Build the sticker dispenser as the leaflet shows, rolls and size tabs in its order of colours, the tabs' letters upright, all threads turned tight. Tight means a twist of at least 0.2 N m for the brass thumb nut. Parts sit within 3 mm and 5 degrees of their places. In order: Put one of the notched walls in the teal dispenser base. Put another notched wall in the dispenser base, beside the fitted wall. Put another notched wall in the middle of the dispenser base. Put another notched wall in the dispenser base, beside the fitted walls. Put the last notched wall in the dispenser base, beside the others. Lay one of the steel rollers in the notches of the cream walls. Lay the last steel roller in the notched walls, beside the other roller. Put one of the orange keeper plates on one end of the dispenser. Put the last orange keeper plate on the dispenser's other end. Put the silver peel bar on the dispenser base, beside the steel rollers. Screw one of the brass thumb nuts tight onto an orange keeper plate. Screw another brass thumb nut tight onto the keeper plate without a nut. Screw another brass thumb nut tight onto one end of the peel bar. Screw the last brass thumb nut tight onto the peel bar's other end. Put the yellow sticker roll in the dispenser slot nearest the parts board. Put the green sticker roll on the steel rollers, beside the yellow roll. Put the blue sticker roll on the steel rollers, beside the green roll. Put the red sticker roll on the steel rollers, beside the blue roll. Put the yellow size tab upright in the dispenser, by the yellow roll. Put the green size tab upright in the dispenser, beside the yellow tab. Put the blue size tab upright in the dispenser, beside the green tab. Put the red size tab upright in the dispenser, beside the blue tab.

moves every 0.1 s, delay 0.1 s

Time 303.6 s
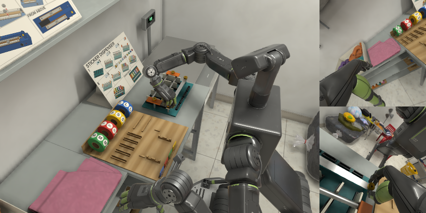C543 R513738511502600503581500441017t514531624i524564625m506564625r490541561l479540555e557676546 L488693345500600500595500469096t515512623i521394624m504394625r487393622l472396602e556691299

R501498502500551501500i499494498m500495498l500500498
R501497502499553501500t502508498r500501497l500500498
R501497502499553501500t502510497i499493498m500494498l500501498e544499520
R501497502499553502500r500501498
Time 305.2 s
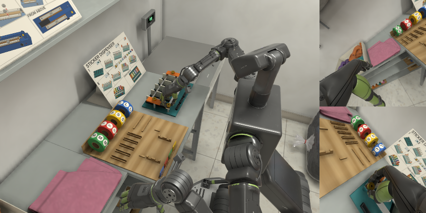C543 R514738511501600501402501520016t514532624i525564626m506564626r490542557l478542551e592677559 L488693345500600500595500469096t515512623i521394624m504394625r487393622l472396602e556691299

R501501499500548500500
R500501500500539500500
R501501500500527499500t501506498i499495498m500496498
R501501500500514499500t500502500i500499500m500499500
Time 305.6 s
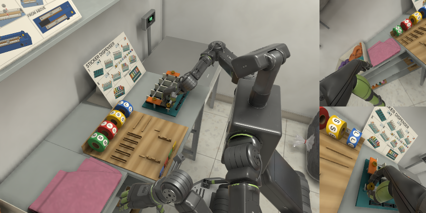C543 R513738511500600502430499571016t515531624i525563626m507563625r490543556l478542551e575680555 L488693345500600500595500469096t515512623i521394624m504394625r487393622l472396602e556691299

R501500501500501499500t500499500i500502500m500502500
R501499501500487499500t500497500i500504500m500504500e512494505
R501499501500474499500t500494500i500507500m500507500r500499501l500500501
R500497501500460500500t500494500i499506500m500508501r500500503l500499504
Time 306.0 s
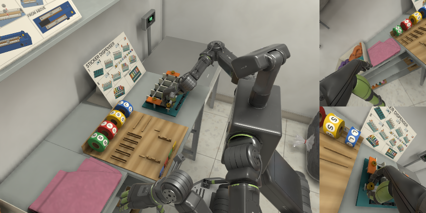C543 R514738511502600502414501552027t514527624i525569626m507568625r490542557l478542551e579679556 L488693345500600500595500469096t515512623i521394624m504394625r487393622l472396602e556692299

R500495501500452500500i499503500r500498506l501497504
R501495501499453501500i499499500m500501500r500499503l500499504e541490507 Le501500500
R500496501499455501500m500498500r500497504e529483504 Le501499500
R499496501500459501500r500498504l500500502e517486501
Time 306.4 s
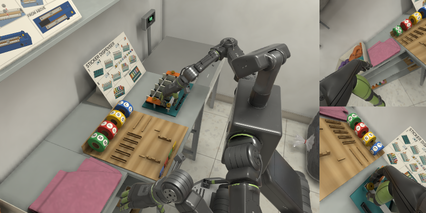C543 R514737511502600502400503492031t515524624i524570626m506571625r490541561l478540556e596674560 L488692345500600500595500469096t515512623i521394624m504394625r487393622l472396602e556691299

R498497501500463501500l501500502
R499498502499466500500
R499499502500465500500r500501501l501500502
R499499501500464500500r500501501
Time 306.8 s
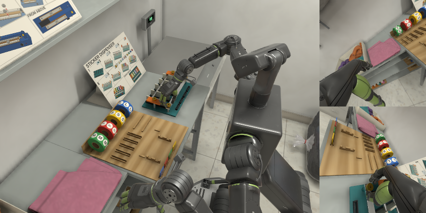C543 R514736511502600502420503440030t515524624i524569626m506569626r490539565l479540558e596673560 L488693345500600500595500469096t515512623i521394624m504394625r487393622l472396602e556691299

R499499501500464500500r500501501
R499500500500459500500l500499501
R499500500500453500500e464502493
R499500500500449500500l500500501
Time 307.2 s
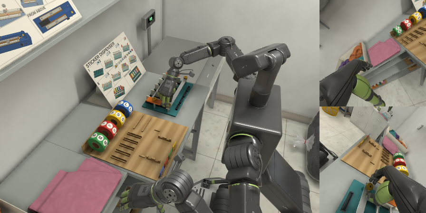C543 R513736512502600502480503402030t515524624i524569626m506569626r490540566l478539559e586674558 L488692345500600500595500469096t515512623i521394624m504394625r487393622l472396602e556691299

R500500499500448499500
R500501499501448499500e454500483 Le499500500
R500501499501447500500
R501502500501447499500e459500478
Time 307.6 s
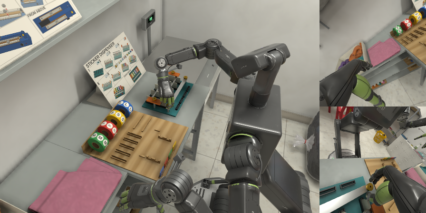C543 R513736511501600502549501413030t515524624i524569626m506569626r490540566l478539560e566675551 L488693345500600500595500469096t515512623i521394624m504394625r487393622l472396602e556691299

R501504500501447499500t500502500i500496500m500497500
R501504500501455499500t500505500i500494500m500494500e471499480
R500503501501466499500i500494500e480498485
R500501502501480500500t500505500i500494500m500494500
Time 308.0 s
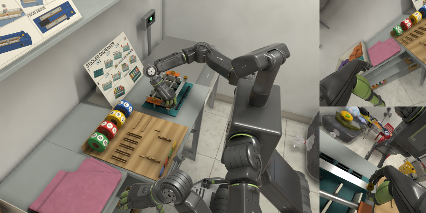C543 R513737511503600502592498461022t515528624i524565626m506564626r490540566l478539560e554675543 L488693345500600500595500469096t515512623i521394624m504394625r487393622l472396602e556691299

R501501501501492500500t500504500i500498499
Rt500504500m500499499
Rt501502499i499495499m500498499
Rt501506498i499493499m500496498r500500498l501500498
R500500501500508501500t501508497i499492498m500495498r500500497
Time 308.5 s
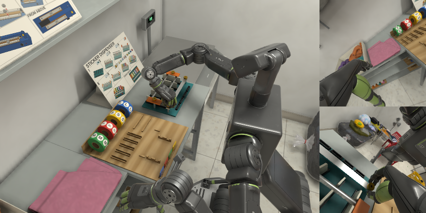C543 R513738511503600503595498468018t515530624i524563626m506562625r490540566l479539559e553675542 L488693345500600500595500469096t515512623i521394624m504394625r487393622l472396602e557691299

R500499502500520501500t501509498m500495498l501500497
R500499502500534501500t502510498i499492498m499494498r500500497e518500513 Le499500500
R500499502500545501500t503511497r500500497l501500497
R500498503500552501500
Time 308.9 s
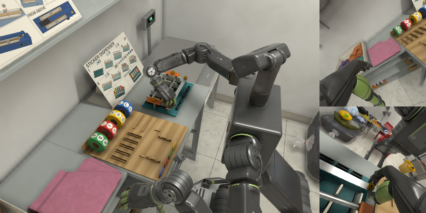C543 R513738511502600503577500436016t514531624i524563626m506562625r490540562l479539557e560676547 L488693345500600500595500469096t515512623i521394624m504394625r487393622l472396602e556691299

R500498503500554501500t503510497m500494498r500500497l500500498e541499522
R501497503500554502500i498491497l500500498
R501497503499554502500
R501497503499553501500r500501498l500501498e548496515
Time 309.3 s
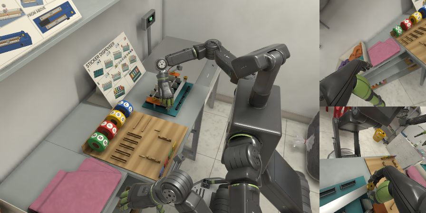C543 R513738511502600503498503400016t514531624i524563626m506562626r490540559l479539553e579676556 L488693345500600500595500469096t515512623i521394624m504394625r487393622l472396602e556691299

R501497502499553501500
R501497502499547502500
R502497501499541502500r500501498l500501499
R502497501499537501500e521492502
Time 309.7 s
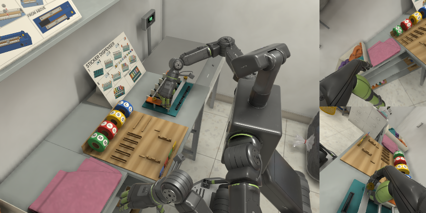C543 R513738511502600503438503421016t515531624i524563626m506562626r490541558l479540552e594674559 L488693345500600500595500469096t515512623i521394624m504394625r487393622l472396602e557691299

R502497500499535501500
R502498499499535500500r499502499l500501499
R502498499499534500500e503508501
R503498499500536500500e498515501
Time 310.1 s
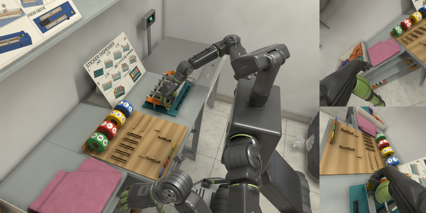C543 R513738511503600502407503464016t514531624i524563626m506562626r490542556l478542551e597674560 L488693345500600500595500469096t515512623i521394624m504394625r487393622l472396602e556691299

R503499499500541500500
R502499499500545501500
R502500498500549501500
R501500498499550500500
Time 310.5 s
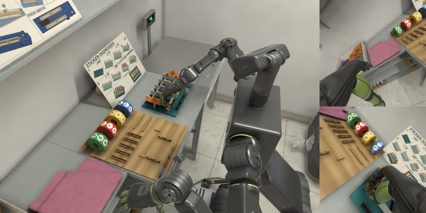C543 R513738511501600502407501536016t515531624i524563626m506562626r490543556l478542551e587678558 L488693345500600500595500469096t515512623i521394624m504394625r487393622l472396602e556691299

R501500499499541500500
R501500499500529500500t502507498i499493498m500496498
R501500499500515499500t501502500i500498500m500499500
R501500500500503499500t500499500i500502500m500502500
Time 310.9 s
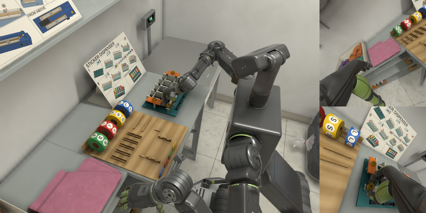C543 R513738511501600501432500573017t514531624i525563626m506562625r490543556l478542551e574679555 L488693345500600500595500469096t515512623i521394624m504394625r487393622l472396602e556691299

R501499500500489500500t500497500i500504500m500504500
R501499500500475500500t500495500i500507500m500507500
R500497500500461500500t501495500i499506499m500508500r500499502l500499501
R500496501500453500500i499503499m500506500r500498506l501498505e546492512
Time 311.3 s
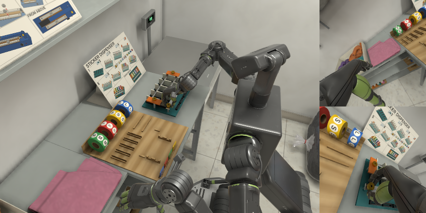C543 R514738511502600502415501552026t514527624i525569626m506567626r490543556l478542551e584679558 L488693345500600500595500469096t515512623i521394624m504394625r487393622l472396602e556691299

R500495502500453501500i499500500m500502500r500498504l500498504e541489507 Le501499500
R500495501500456501500i500499500m500499500r500499507l501498506e530486504 Le501499500
R500497501499460500500e518487501
R499497502499463500500r500499505l501499504
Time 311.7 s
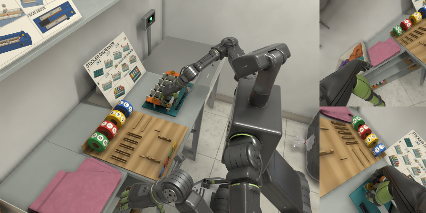C543 R514737511503600502402503479030t515525624i524570625m506570625r490541564l478539558e597673560 L488693345500600500595500469096t515512623i521394624m504394625r487393622l472396602e557691299

R498498502500465501500r500500502
R499499502500465501500r500500501
R499500501500464500500
R499499501500464500500
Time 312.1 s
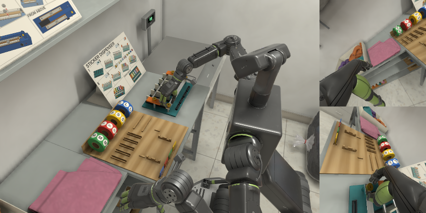C543 R514736511502600502423503436030t515525624i524570625m506569625r490540566l479539559e595673560 L488693345500600500595500469096t515512623i521394624m504394625r487393622l472396602e556691299

R499499500500459500500e474501496
R499500500500453500500
R499500500500450499500
R500500499500448499500e454502486
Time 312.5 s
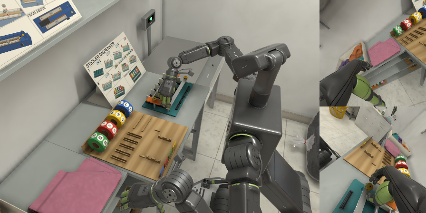C543 R513736512502600502488502401030t515525624i524570625m506569625r490540566l479539559e581675557 L488693345500600500595500469096t515512623i521394624m504394625r487393622l472396602e556691299

R500500499500447500500
R501501500501447500500e455500480
R501503500501447499500
R501504500501447499500i500499500m500499500e460500476
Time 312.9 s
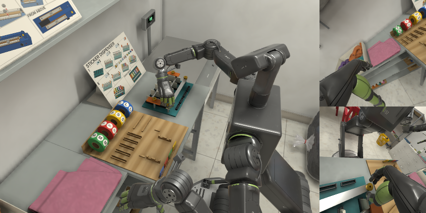C543 R513736511501600502556501417030t515525624i524570625m506569625r490540566l479539559e562675549 L488693345500600500595500469096t515512623i521394624m504394625r487393622l472396602e556691299

R501504500501454499500t500509501i500495500m500495500e471498480
R500503500501465500500m500495500e480498485
R500502501501479500500t500504500i500495500m500495500
R501500501501491500500i500499500m500495500
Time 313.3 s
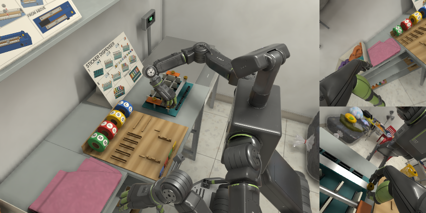C543 R513738511502600502593498464020t515531625i524566626m506565625r490540566l479539559e553675542 L488693345500600500595500469096t515512623i521394624m504394625r487393622l472396602e556691299

Rt500505498i499498499m500499499
Rt500510498i499496499m500498499r500500498l500501498
Rt500511498r500500497l501500497
Rm500497499l501501497
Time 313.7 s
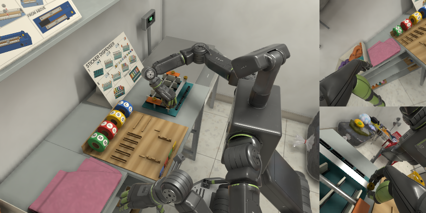C543 R513738511502600502595499468018t515532624i524565625m506564625r490540565l479539558e553675542 L488693345500600500595500469096t515512623i521394624m504394625r487393622l472396602e556691299

R501499501500503500500t500508498r500500497l501501497
R501499501500512500500i499495499r500500497
R501499502500524501500l500500498
R501498502500538501500t501508498r500500497l500500498e522501516
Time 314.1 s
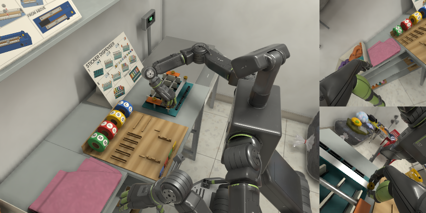C543 R513738511502600503590499456017t514532625i524566626m506564625r490540561l479540555e555676544 L488693345500600500595500469096t515512623i521394624m504394625r487393622l472396602e556691299

R501498501500549501500
R501498502500552501500t503509497m500496498r500501497l500501498e539499522
R501497502499553501500t503510497i499494498m500495498l500501498
R501496501499553501500t503511497i499493498r500501498
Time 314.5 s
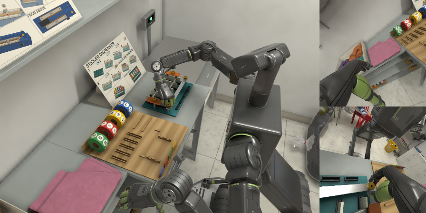C543 R513738512502600503538502407017t514533624i524566626m506564625r490541558l478540552e571676553 L488693345500600500595500469096t515512623i521394624m504394625r487393622l472396602e557691299

R502496501499553501500t502510497r500501499l500501499e547495517 Le500499500
R502496501500552502500r500501499e546493513
R501496500500550502500r500501499e541493509
R501496500499543502500
